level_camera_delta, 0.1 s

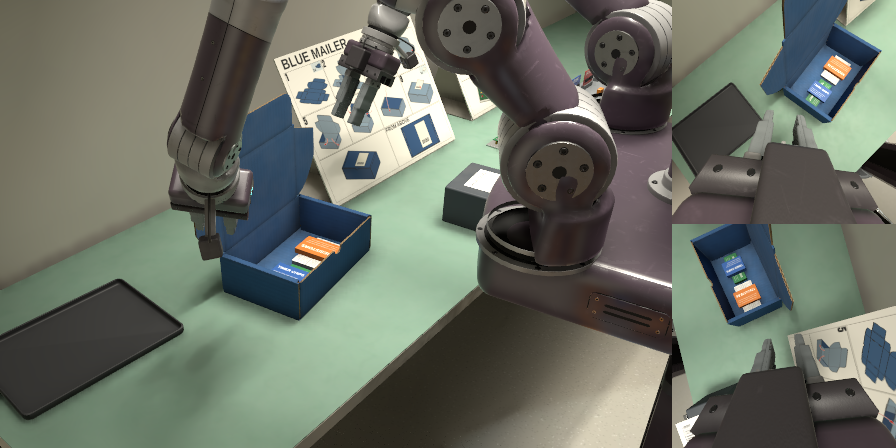R 22 506 1196, -39 87 -30, -70 -7 71, 30. L -160 505 831, -10 80 59, 99 14 -3, 30. Base. Camera 701, 0 52 85, 100 0 0

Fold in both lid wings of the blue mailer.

R460494488491479501500 L475504514506525490500 B500500500
